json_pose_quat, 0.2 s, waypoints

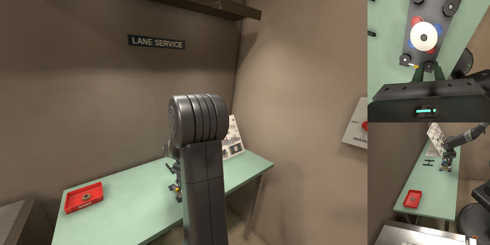R 454 183 58, 0 0 -100, -33 -95 0, 24. Base. Camera -80 28 606, 90 27 -35, 29 -96 0
{"arm": {"position": [0.454, 0.183, 0.058], "rotation": [0.000, 0.986, -0.166, 0.001], "gripper": 0.024}, "base": [0.000, 0.000, 0.000]}

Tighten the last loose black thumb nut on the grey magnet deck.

{"arm": {"rotation": [-0.002, 0.913, -0.407, -0.001], "gripper": 0.000}}
